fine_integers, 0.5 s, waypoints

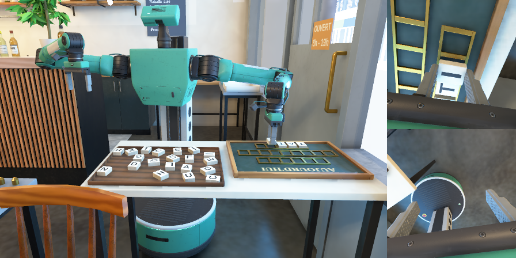R 387 -299 255, 0 0 -100, -18 -98 0, 110. L 306 579 52, 1 0 -100, -97 -23 -1, 43. Base. Camera 1423 530 429, -92 -25 -30, -26 97 -1
38695,-29908,25465,-31264,2905,1,11000,30632,57855,5203,-24557,19502,-76,4296,0,0,0

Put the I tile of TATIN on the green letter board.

38687,-29945,25507,-31320,2810,73,11000,30632,57855,3403,-24563,19500,-70,3495,0,-39,-2
